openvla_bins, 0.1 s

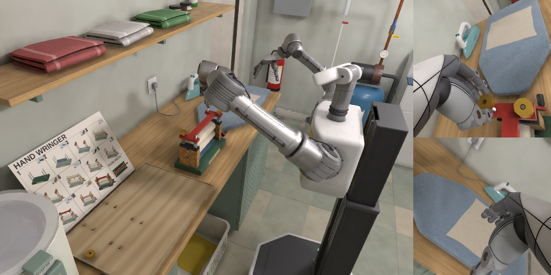R 335 -335 1719, -3 84 54, -93 -21 29, 104, tips 9 -10 133, 25 112 135, 7 113 135, -11 113 131. L 8 -167 1484, -2 84 54, 8 54 -84, 20, tips 16 -33 134, 26 -69 135, 6 -68 135, -11 -47 60. Base. Camera 1747, 3 -84 -54

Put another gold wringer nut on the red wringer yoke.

128 128 128 128 128 128 255 128 128 128 128 128 128 128 128 128 128 128 128 127 129 128 128 128 128 11 128 128 128 128 128 128 128 128 128 128 128 128 128 128 128
